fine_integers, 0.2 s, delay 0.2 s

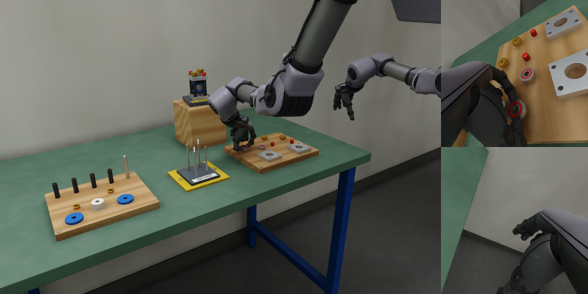R 612 -204 945, 4 -22 -97, 99 -12 7, 96, tips 15 -12 123, 26 105 124, 5 106 125, -16 106 122, -40 102 103. L 548 242 878, 1 0 -100, -61 79 0, 14, tips 15 -25 108, 23 -65 109, 5 -44 68, -11 -40 61, -27 -37 55. Base. Camera -494 620 1365, 88 -25 -40, -28 -96 -3
61196,-20357,94538,22066,19466,-1646,9600,1502,-1204,12307,2592,10541,12444,500,10633,12533,-1610,10617,12174,-3972,10202,10319,54756,24175,87842,-10159,29674,-44,1388,1503,-2526,10827,2250,-6466,10922,500,-4362,6842,-1142,-4020,6090,-2706,-3729,5517,0,0,0

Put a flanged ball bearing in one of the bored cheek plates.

61196,-20355,94535,22065,19465,-1647,9600,1499,-1201,12307,2592,10539,12445,500,10631,12533,-1610,10615,12175,-3972,10200,10320,54712,24261,89292,-10160,29688,-38,1009,1580,-2753,10705,2253,-6083,10776,500,-4463,6551,-1142,-4120,5890,-2706,-3829,5317,-16,13,4
